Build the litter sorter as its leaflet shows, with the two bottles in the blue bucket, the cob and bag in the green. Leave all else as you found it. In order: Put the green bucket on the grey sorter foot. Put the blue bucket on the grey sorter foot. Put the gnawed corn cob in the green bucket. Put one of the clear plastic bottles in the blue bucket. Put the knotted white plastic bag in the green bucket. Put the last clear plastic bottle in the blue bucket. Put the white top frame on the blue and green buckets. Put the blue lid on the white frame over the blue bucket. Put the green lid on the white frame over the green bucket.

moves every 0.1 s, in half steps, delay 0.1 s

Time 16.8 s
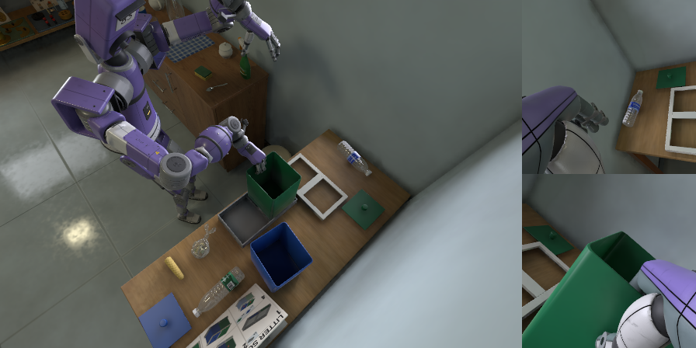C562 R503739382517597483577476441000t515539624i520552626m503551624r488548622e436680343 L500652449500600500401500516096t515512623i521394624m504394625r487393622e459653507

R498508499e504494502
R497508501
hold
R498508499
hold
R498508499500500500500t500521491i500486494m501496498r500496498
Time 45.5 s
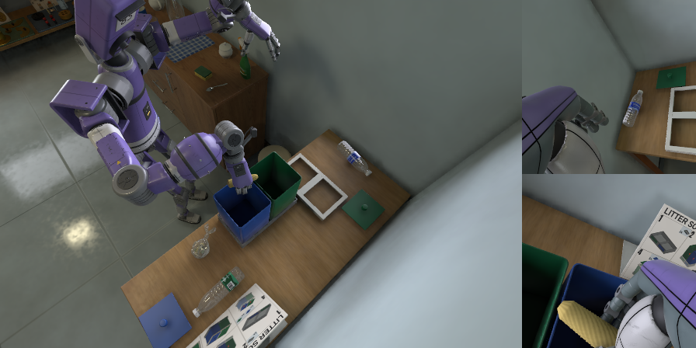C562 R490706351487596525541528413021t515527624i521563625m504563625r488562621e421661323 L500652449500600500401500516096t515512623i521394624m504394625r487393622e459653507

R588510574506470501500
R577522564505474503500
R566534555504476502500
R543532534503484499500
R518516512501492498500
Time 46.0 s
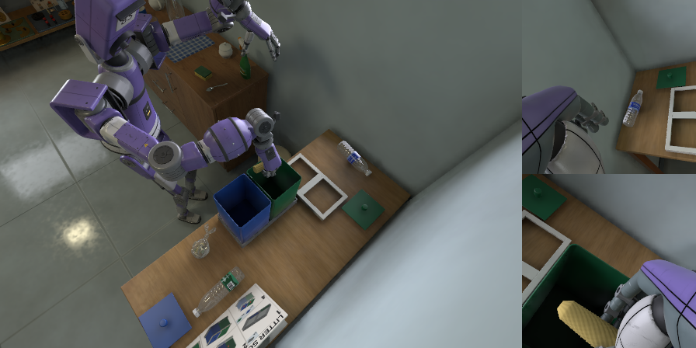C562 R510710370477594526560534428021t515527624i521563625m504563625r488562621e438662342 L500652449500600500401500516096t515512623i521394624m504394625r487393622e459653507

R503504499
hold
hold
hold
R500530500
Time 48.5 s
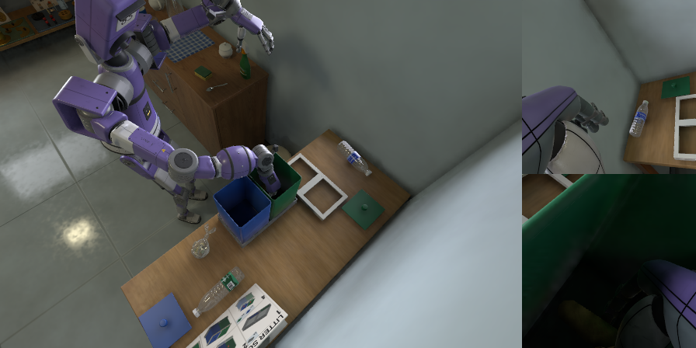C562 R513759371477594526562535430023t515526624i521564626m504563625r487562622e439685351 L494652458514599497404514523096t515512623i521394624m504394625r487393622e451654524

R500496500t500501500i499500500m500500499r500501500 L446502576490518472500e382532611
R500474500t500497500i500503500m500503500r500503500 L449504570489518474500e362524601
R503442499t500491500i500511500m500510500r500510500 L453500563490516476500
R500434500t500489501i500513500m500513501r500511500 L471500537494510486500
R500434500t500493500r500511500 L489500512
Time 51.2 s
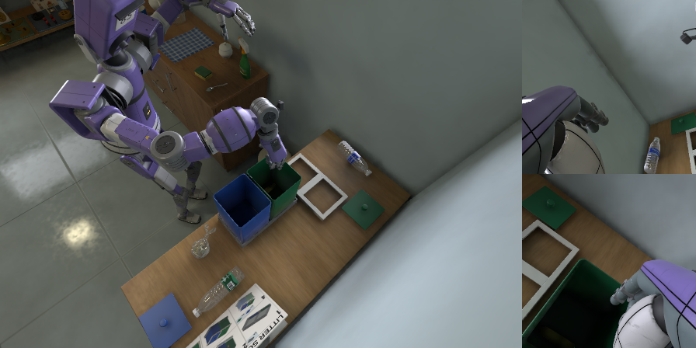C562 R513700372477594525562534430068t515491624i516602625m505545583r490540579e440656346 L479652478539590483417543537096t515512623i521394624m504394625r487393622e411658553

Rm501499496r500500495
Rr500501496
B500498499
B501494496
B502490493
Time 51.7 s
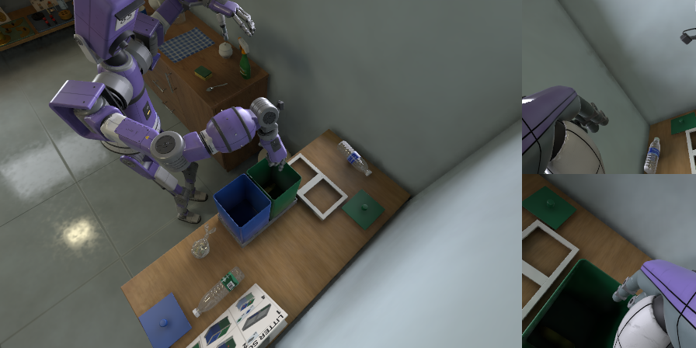C562 R513700371477594525562534430072t515488623i516605624m506544575r490540566e439656345 L479652478539590482417543537096t515512623i521394624m504394625r487393622e411658553

B502485489
B502481486
B503477484
B504473482
B504470479
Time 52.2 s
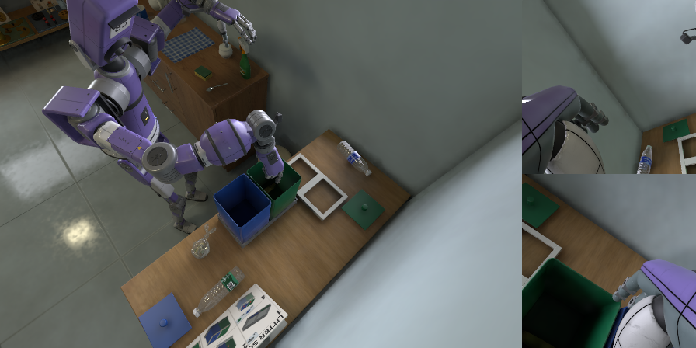C562 R509700357478594526559534427072t515488623i516605624m507544575r490541566e435656334 L481652465538590481419543541096t515512623i521394624m504394625r487393622e416658542

B504468477
B504466476
B504464475
B504462473
B504462472
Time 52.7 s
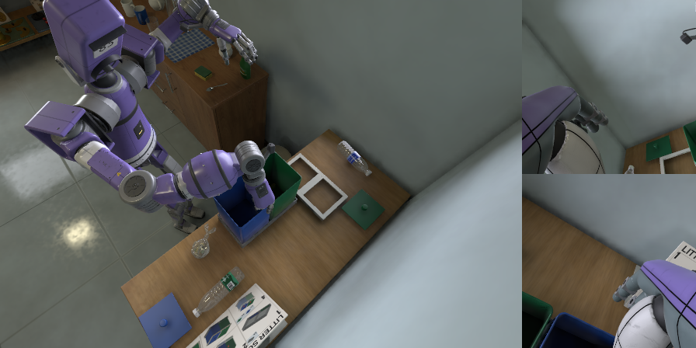C562 R501700328480594528553534422072t515488623i516605624m507544575r490541566e426656311 L482652438536590478423543547096t515512623i521394624m504394625r487393622e424658521

B505461472
B505462473
B504463474
B504464475
B504466476
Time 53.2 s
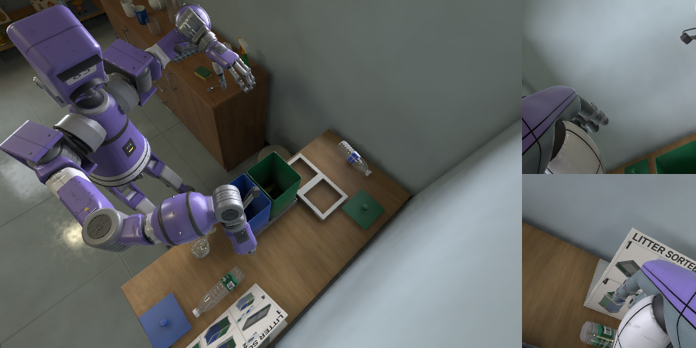C562 R489700295483594530545535417072t515488623i516605624m507544575r490541566e412656286 L481652406534591474428542555096t515512623i521394624m504394625r487393622e432658495

B504469478
B504472479
B503475482
B502479485
B502483488
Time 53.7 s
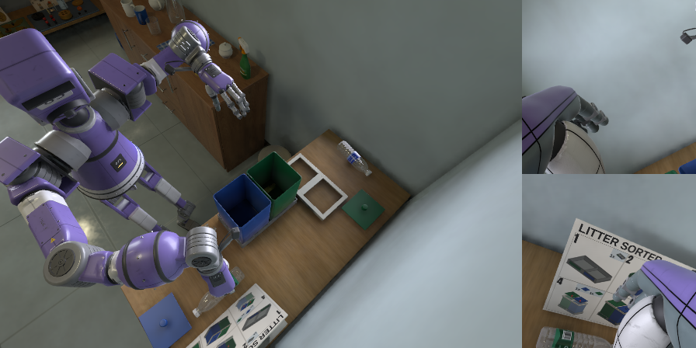C562 R476700269486594532538535414072t515488623i516605624m507544575r490541566e399656267 L477652381532591472433542561096t515512623i521394624m504394625r487393622e436658473

B502487491
B502491494
hold
hold
hold
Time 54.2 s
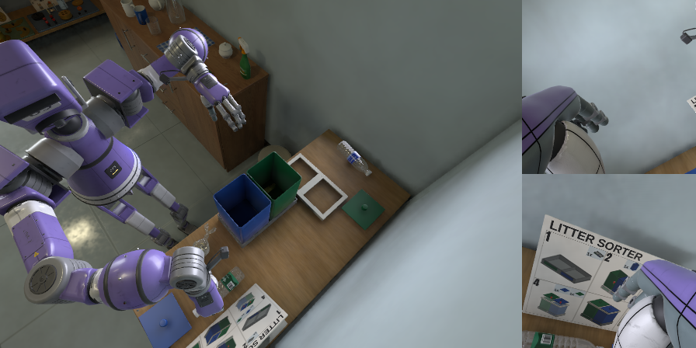C562 R471700260487594532535535413072t515488623i516605624m507544575r490541566e394656260 L475652371531591471435542563096t515512623i521394624m504394625r487393622e437658465

hold
hold
hold
hold
hold
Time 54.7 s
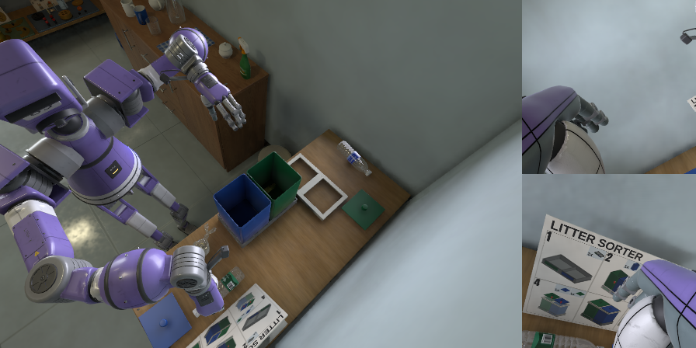C562 R471700260487594532535534413072t515488623i516605624m507544575r490541566e394656260 L475652372531591471435543563096t515512623i521394624m504394625r487393622e437658465

R505514473498496490500t500506502i499494502
R509532446496492478500t500512502i499487502
R502554433495492470500t500515501i499485501
R493568433496490466500t500511500i500489500
R482578440496490466500t500508499i500491499
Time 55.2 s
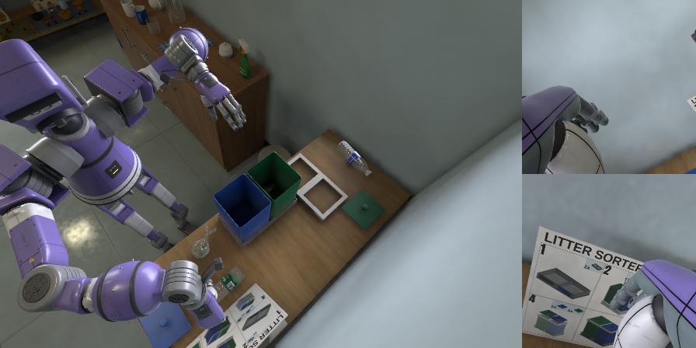C562 R473706251498596529543527414053t515500625i515592626m507544575r490541566e387661255 L475652372531590471435543563096t515512623i521394624m504394625r487393622e436658465

R473584449496490464500t500510500i500490500
R467588460498490465500t500503500i500498500m500500499
R461590468498488465500t501509500i501493500m500500498r500500498
R456590476499488463500t500503500i500498500m499500500r500499500
R450592483499490463500t500503500i500498500m500500501
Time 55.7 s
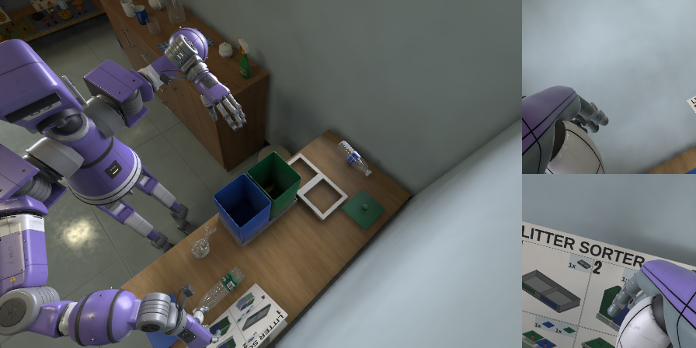C562 R467728238524593528557510419037t515511625i515581626m507544574r490541566e365675246 L475652372531590471435543563096t515512623i521394624m504394625r487393622e436658465

R448590491501490464500t500502500i500496500m500500501r500500501
R444590499503490465500t500501500i500500499
R442584512503490465500i500501500
R439578524502488467500
R442562537503490470500
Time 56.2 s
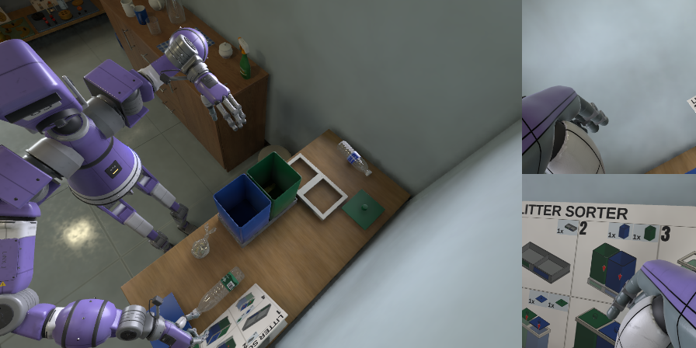C562 R454751237550581532565490425031t515515625i515578625m506544574r490540566e344689246 L475652372531590471435543563096t515512623i521394624m504394625r487393622e436658465

R447548540503492472500
R468526526502496483500
hold
R502500501499500497500
hold
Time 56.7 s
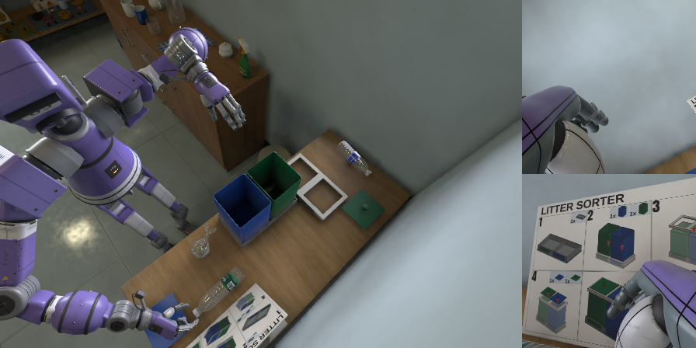C562 R444761244561570537567479429032t515515625i515579626m506544574r490540566e331704254 L475652372531590471435543563096t515512623i521394624m504394625r487393622e436658465

hold
R502514501511500508500
R503532499521500516500
R503544495522502518500
R502552496518502517500
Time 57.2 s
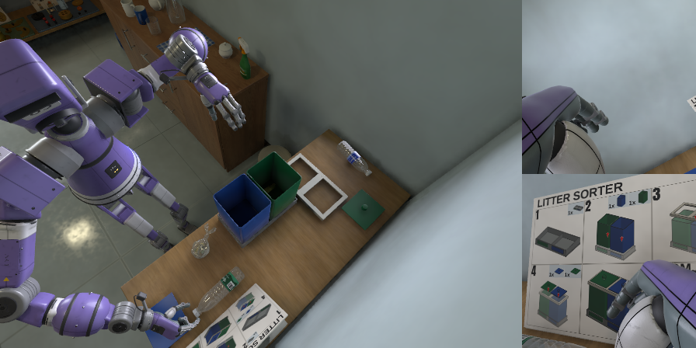C562 R444764245558570543568488428032t515515625i515579626m506544574r490540566e335701252 L475652372531590471435543563096t515512623i521394624m504394625r487393622e437658465

R499554497510500510500
R498554499504500505500t500503500i500497500
R500550500501500503500t500505500i500495500e528518511
R500538500i500495500e523514508
R501520498t500501500i500498500e513508505
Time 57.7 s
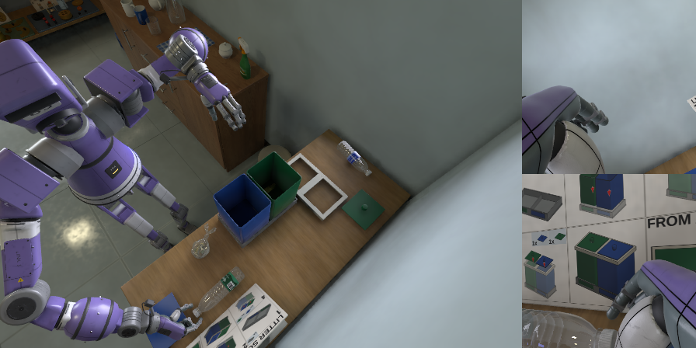C562 R444778245552570549568501427028t515517625i515577626m506544574r490540566e345701251 L475652372531590471435543563096t515512623i521394624m504394625r487393622e437658465

Rt500506499i500494499m500500499r500500499
Rt500502500i500498500m499500500r499500500
Rt500504499i500496499m500500499
R500500500t500508499i501491499m500500498r500500498
Rt500504500i500496500m500500501r501500500
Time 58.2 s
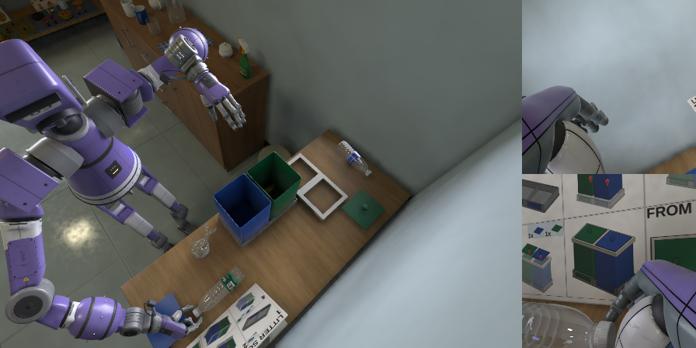C562 R444781244552570548568500427021t515522624i515572625m506544574r490540566e346702252 L475652372531590471435543563096t515512623i521394624m504394625r487393622e437658465

Rt500499501i500501501r500500501
Rt500503499i500497499m500500501r500500501
Rt501512497i501488497m500500497r500500497
Rt501517495i502483495
Rt501516496i502484496m500500497r500500497
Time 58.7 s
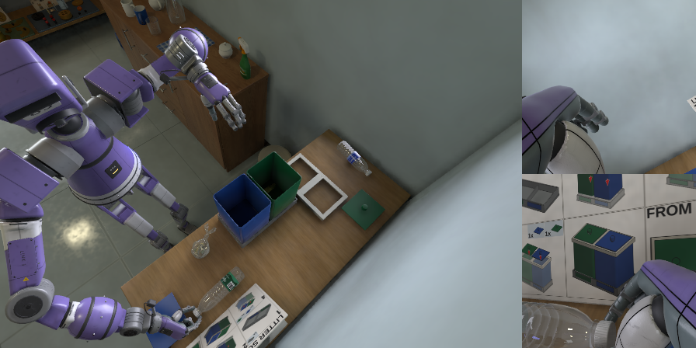C562 R444781244552570548568500427014t515526624i515568625m506543573r490540565e346702252 L475652372531590471435543563096t515512623i521394624m504394625r487393622e437658465

Rm500500497r500500497
Rm500500497
Rm500500497r500500497
R500496500m500500497r500501497
R500470500
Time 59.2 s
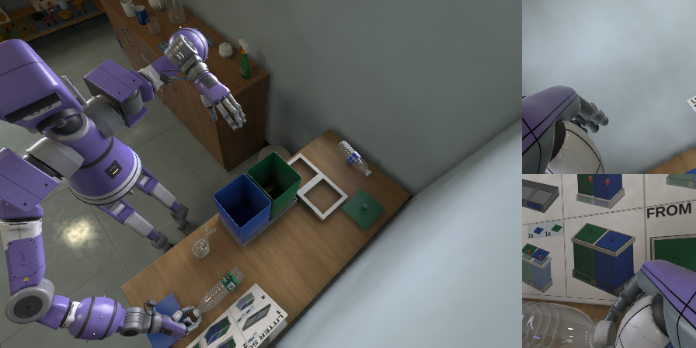C562 R444781244552570548568500427013t516527624i515567625m506543567r490540559e346702252 L475652372531590471435543563096t515512623i521394624m504394625r487393622e437658465

R500440500m500500497r500501498
R501412503490498502500
R502394505479494500500
R501388507472490501500m500501499r500501499
R504386509468488501500
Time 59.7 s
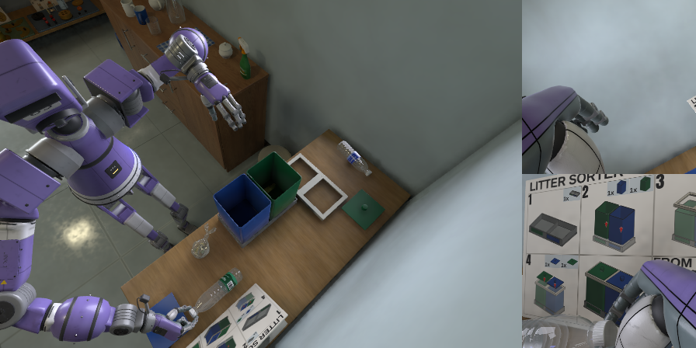C562 R444761245551575542570493429013t515527624i515567625m506543564r490542557e337696249 L475652372531590471435543563096t515512623i521394624m504394625r487393622e437658465

R508384511464488499500
R506390514465486497500
R508388518466484496500
R511388522466482496500
R514392525468480496500
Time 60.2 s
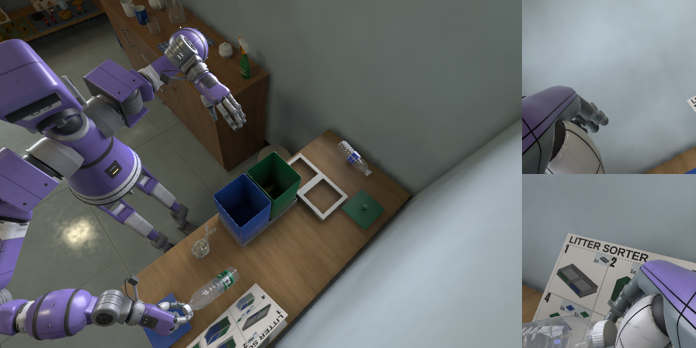C562 R446731248548585522577471444014t515527624i515567625m506544563r490543556e330685245 L475652372531591471435543563096t515512623i521394624m504394625r487393622e437658465

R515392526469478495500
R519394533472478494500e510462490
R521400536471476496500
R525398543471474496500
R528402549472474497500
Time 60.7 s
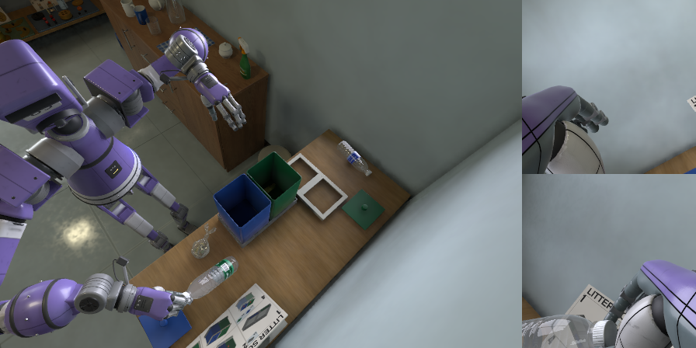C562 R451703255549587507584454472014t515527624i515567625m506544563r490543556e332675242 L475652372531591471435542563096t515512623i521394624m504394625r487393622e437659465

R532410555474474498500
R536414560473474499500
R540420565474474502500
R545424574474472502500
R549436578473474504500
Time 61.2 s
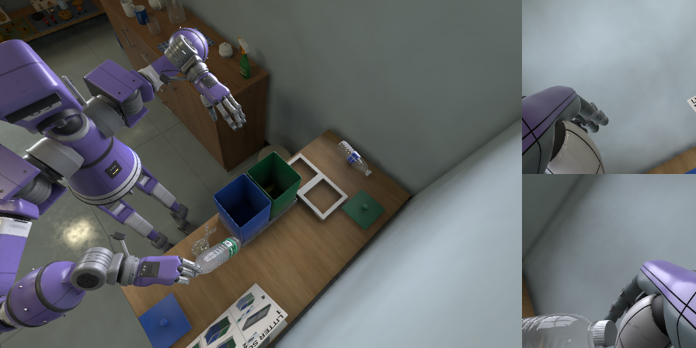C562 R460680271549587497587451505014t515527624i515567625m506544563r490543556e346669241 L475652372531591471435543563096t515512623i521394624m504394625r487393622e437659465

R551444586473474504500e598460516
R554454590472476506500
R554462590470478505500
R555472593469478506500
R557478594469480506500
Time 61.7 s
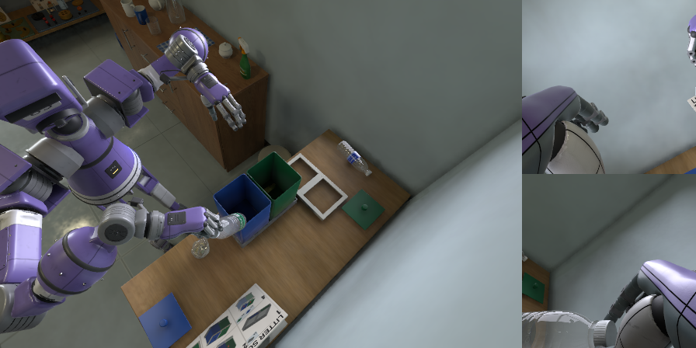C562 R473667294547587485584460537014t515527624i515567625m506544563r490543556e372659247 L475652372531591471435542563096t515512623i521394624m504394625r487393622e437658465

R558482599469482506500
R559488602468482505500
R559492602467484503500
R557494596469486504500
R552488589470488502500e559444588
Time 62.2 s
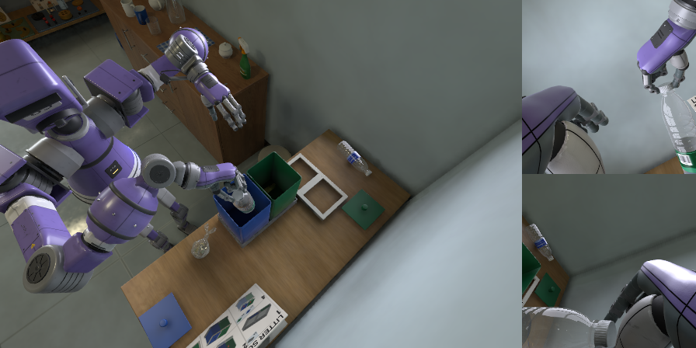C562 R489663320547582467578479559014t515527624i515567625m506544563r490543556e397648265 L475652372531591471435542563096t515512623i521394624m504394625r487393622e437658465

R541482572476492498500e538440577
R523484542486496497500e519460549
R507494513
hold
hold
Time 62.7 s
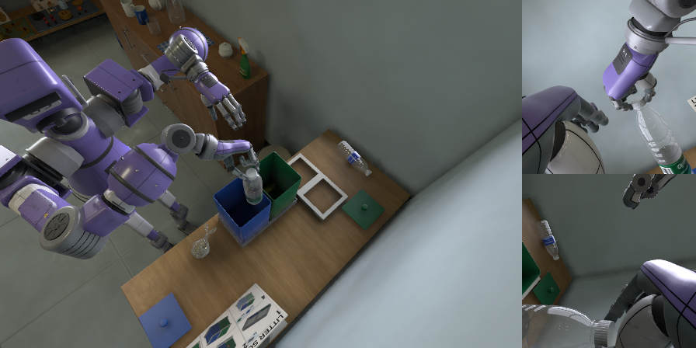C562 R496660332548577458575489565014t515527624i515567625m506544563r490543556e406637281 L475652372531590471435543563096t515512623i521394624m504394625r487393622e436658465

hold
hold
Rt500514496i502484495m500501499r500501499
hold
R500504500
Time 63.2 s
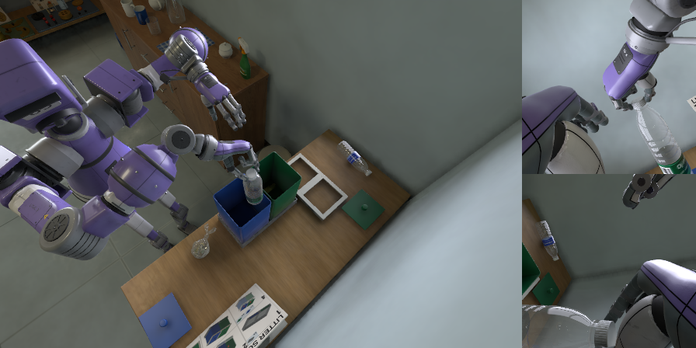C562 R496660332549577458575488565014t515527624i515567625m506545563r490543556e406638281 L475652372531590471435543563096t515512623i521394624m504394625r487393622e436658465

R497526501504498502500e495498493
R493552501508498502500e492506482
R494572499
R498588499
R502590501
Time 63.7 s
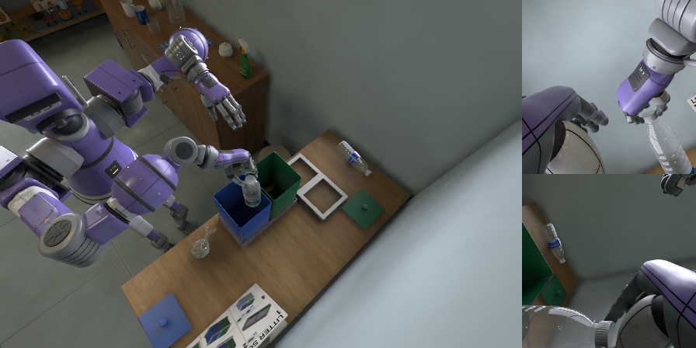C562 R495673332548579461574487565014t515527624i515567625m506545562r490544555e405640278 L475652372531591471435543563096t515512623i521394624m504394625r487393622e437659465

R500592500
R498592499
R500590500
R501590498
R500592500
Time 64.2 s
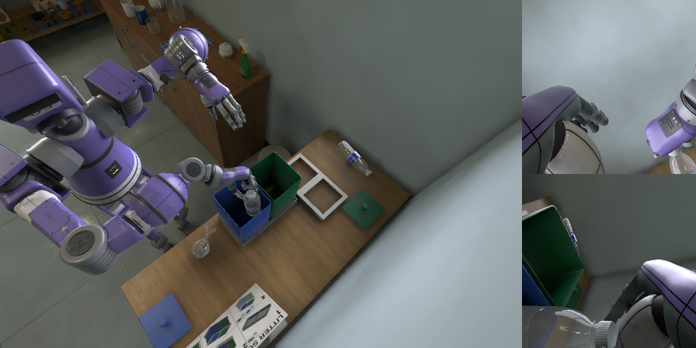C562 R495697332548579461575487565014t515527624i515567625m506545562r490544555e407653276 L475652372531590471435543563096t515512623i521394624m504394625r487393622e437659465

R500592500
R500586500
R500578500
R499562502
R499552502
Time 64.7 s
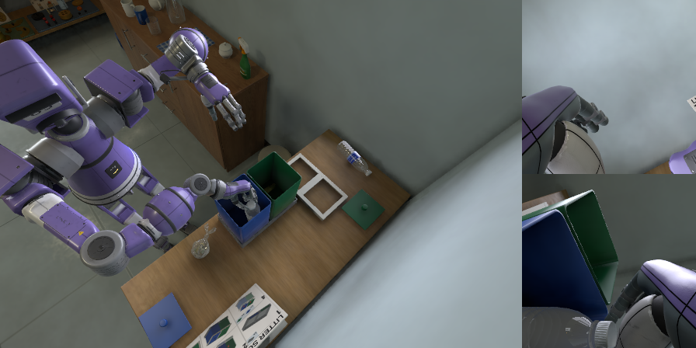C562 R495720332548579461575487565014t515527624i515567625m506545562r490544555e408667277 L475652372531591471435543563096t515512623i521394624m504394625r487393622e437659465

R500542500
R498526499
hold
hold
hold
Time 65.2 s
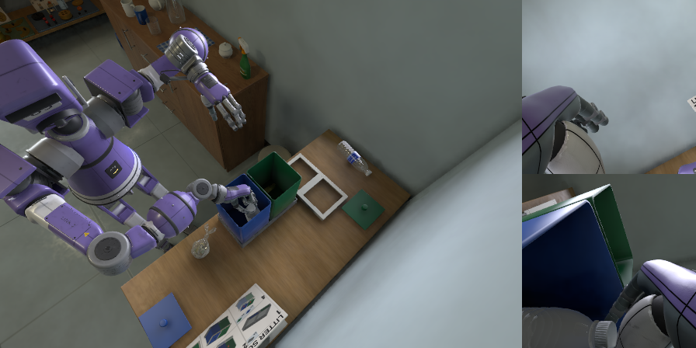C562 R495727332548579461574487565014t515527624i515567625m506545562r490544555e408673278 L475652372531590471435543563096t515512623i521394624m504394625r487393622e437659465

Rt500513497i502487496
Rt500505499i501494499
Rt500499500i500501500
Ri500501500
Rt500499500i500502500
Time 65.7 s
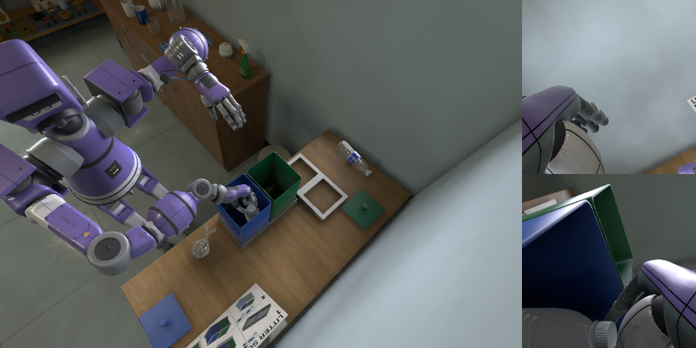C562 R495727332548579461574487565017t514525624i515568625m506545562r490544555e408673278 L475652372531591471435543563096t515512623i521394624m504394625r487393622e437659465

Rt500498500i500502500
Rt500495500i500504500m500500501r500500501
Rt500493500i500506500m500499505r500498505
Rm500499506r500499505
Rt501497500m500500506r500499505
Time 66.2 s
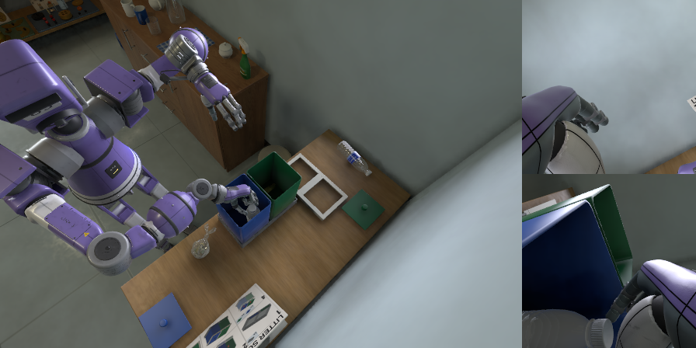C562 R495727332548579461574487565025t514520624i515574625m506545566r490542558e408673278 L475652372531590471435543563096t515512623i521394624m504394625r487393622e437659465

Ri500501500m500500506r500499505
R500482500m500499505r500499504
R500460500r500499504
R500444500m500500502r500499502
R500446500m500500501
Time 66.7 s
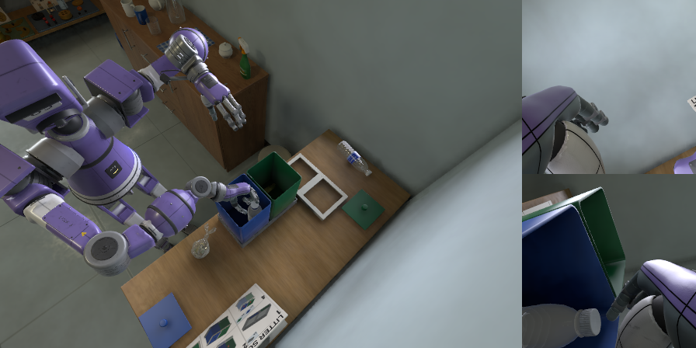C562 R495721332548579461574487565027t515518624i515576625m506543573r490541565e408670277 L475652372531590471435543563096t515512623i521394624m504394625r487393622e437659465

R500462500
R500486500
hold
hold
hold
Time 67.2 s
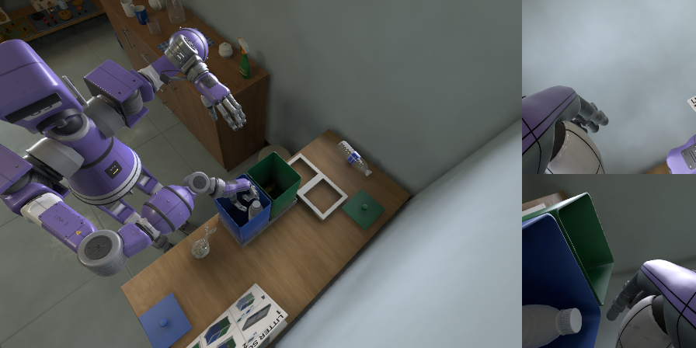C562 R495715332548579461574487565027t515518624i515576625m506543574r490540566e408665277 L475652372531591471435543563096t515512623i521394624m504394625r487393622e437659465

hold
hold
hold
hold
hold
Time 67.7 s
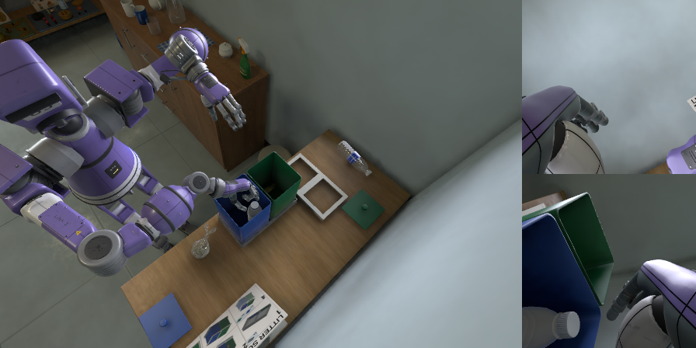C562 R495715332548579461574487565027t515518624i515576625m506543574r490540566e408665277 L475652372531590471435543563096t515512623i521394624m504394625r487393622e437659465

hold
hold
R477502474508508502500 L515504467502498501500t500498501i500502501m500503500r500503500
R451502447515516501500 L529504434503494504500t500496501m500501500
R437504423520522501500 L523492406505492507500t500487503i500507502m500503501
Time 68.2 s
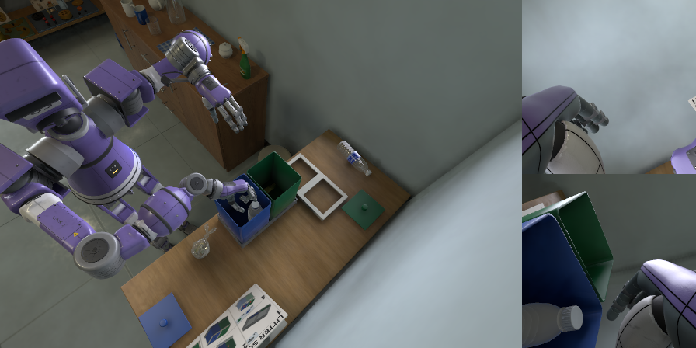C562 R491715329546580462577485562027t515518624i515576625m506543574r490540566e407666275 L477653368530591471434542562096t515511623i521395625m504395625r488395622e440660462

R430502415521524502500 L506476395506492506500t500497501i500502501m500501500r500501500
R424502417522524501500 L489470392507492504500t500503500m500501500
R420502417522524501500 L476470392507492504500i500498499e553456363
R424504417521524500500 L465482395504492505500t500503499
R423506414522526498500 L458496396504492505500e516452389
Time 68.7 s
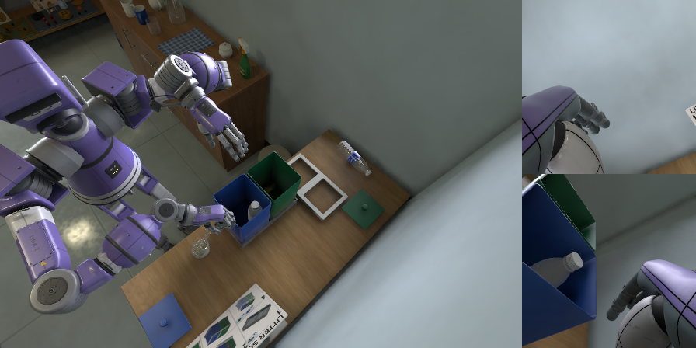C562 R472716307539587470588475540027t515518624i515576625m506543574r490540566e387670255 L477647341527594478427534559096t515508624i521398625m504397626r488397622e463657426

R423508416522526498500 L452520402506492506500i500499500e507456406
R423506416522524498500 L449536412504492505500e499456425
R422510417521524495500 L451558426503494506500e498478436
R422510417519524494500 L451572438503494506500e496488444
R423512416520524492500 L457588450503492506500e496506448
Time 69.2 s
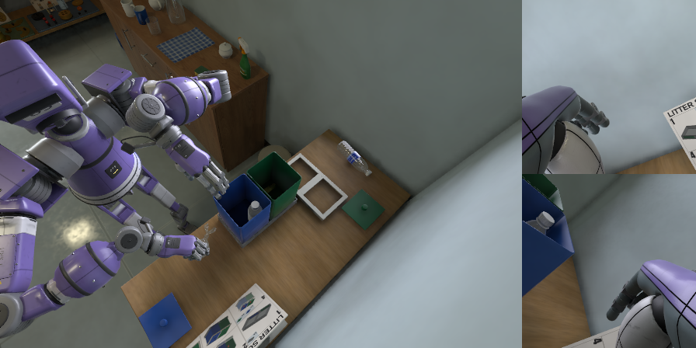C562 R451718285536591480593466513027t515518624i515576625m506543574r490540566e357673243 L464656317523596485421527555096t515509624i521397625m504397626r488397622e466647402

R429512421520522492500 L463588460503492506500e498520453
R443514440516518495500e410502507 L473576474503496506500e499518468
R460514456511514497500e433518512 L482558483503498504500e500504482
R467514464509512496500e442528515 L487546491501496503500e498502487
R469512465507510495500e443528517 L487542491501496503500e499510486
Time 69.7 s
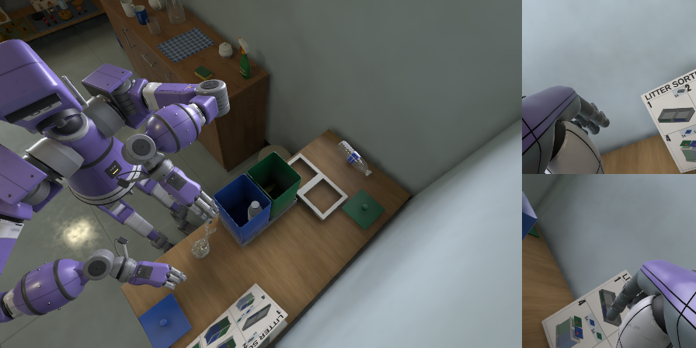C562 R436722268538592487592461492027t515518624i515576625m506543574r490540566e330673243 L457676309519597488417522551096t515509624i521397625m504397626r488397622e465649392

R470514468506510497500e449530518 L487544491503496504500
R476518476506508497500e460536520 L489544492503498504500
R484520480506508497500e468540522 L492540494501498503500
R484520480505508496500e468542526 L491538495501498503500
R481522481505508496500e468540526 L489540494503496504500
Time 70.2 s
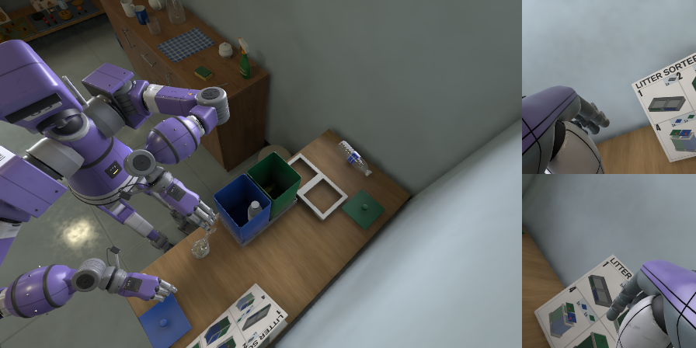C562 R430726261540591490589459482027t515518624i515576625m506543574r490540566e318682247 L453687307517598490415520549096t515509624i521397625m504397626r488397622e465653388

R482520483504508497500e474532523 L488550493503496504500
R490512490e486520513 L484576492503494504500
L481596492502494505500
L481612492504492509500
L480608494503492506500e488558480
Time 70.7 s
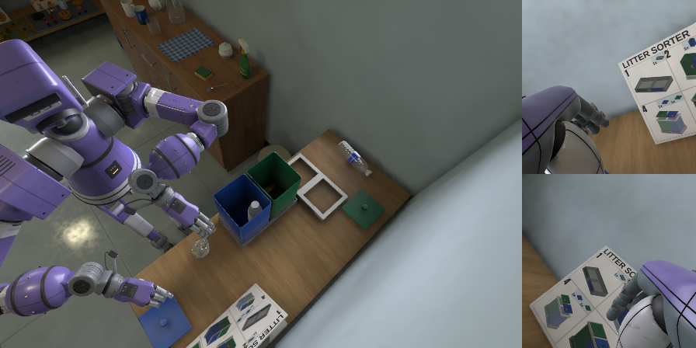C562 R427729258541591490588458478027t515518624i515576625m506543574r490540566e313688252 L449707305513599493412514545096t515509624i521397625m504397626r488397622e464663383

R500500500 L481610497503492506500e486558484
L482608500503492506500e486560488
L484612500502492508500e485564490
L484608500502492508500e481560492
L485608503502492508500e480560494
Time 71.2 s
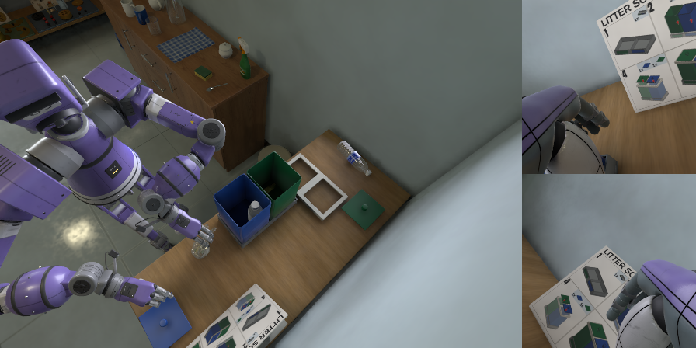C562 R427729258541591490588458478027t515518624i515576625m506543574r490540566e313688252 L444736305506600497408507539096t515509624i521397625m504397626r488397622e461679379

L486608504503494506500e477558497
L488610505503494506500e473568504
L489594503502494505500
R500502500 L494554503500496504500
hold
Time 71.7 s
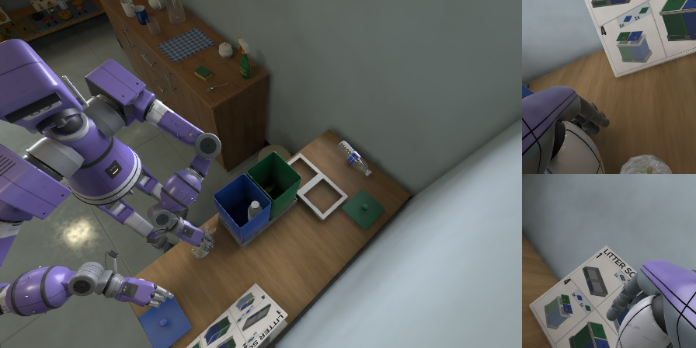C562 R427729258541591490588458478027t515518624i515576625m506543574r490540566e313688252 L441763306500600501406500533096t515509624i521397625m504397626r488397622e454696378

L502500501
hold
L498508499
L499532497
L500556496
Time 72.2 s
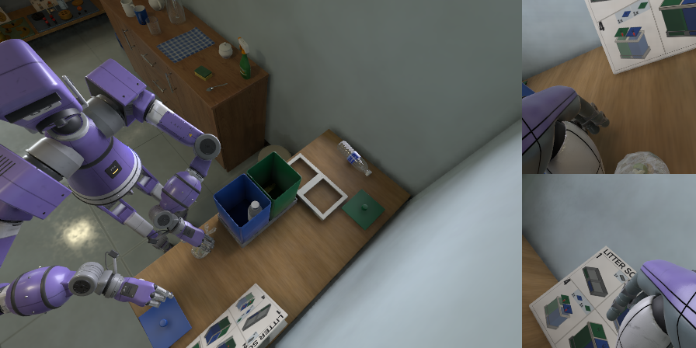C562 R427729258541591490588458478027t515518624i515576625m506543574r490540566e313688252 L441765306500600500406500533096t515509624i521397625m504397626r488397622e453697378

L499566497e481528492
L498564499t500494501i500505501m500503500r500504500e480526491
L501554498t500493501i500506501m500504500r500505500e482522495
L500540500i500505500m500504500r500505500
L500522500m500504500r500504500
